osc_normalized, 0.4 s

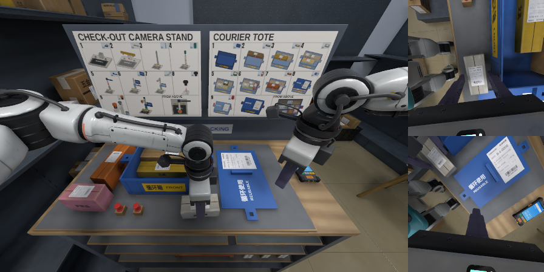R 378 -218 167, 1 0 -100, 68 -73 0, 0. L 372 13 61, 0 0 -100, 100 6 0, 69. Base. Head 0 38. Camera 156 0 506, 79 0 -62, 0 -100 0

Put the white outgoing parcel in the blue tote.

[0.000, 0.000, 0.000, 0.000, 0.000, 0.000, 1.00, 0.000, 0.000, -0.043, 0.000, 0.000, 0.000, -0.08, 0.000, 0.000, 0.000, 0.000, 0.000]
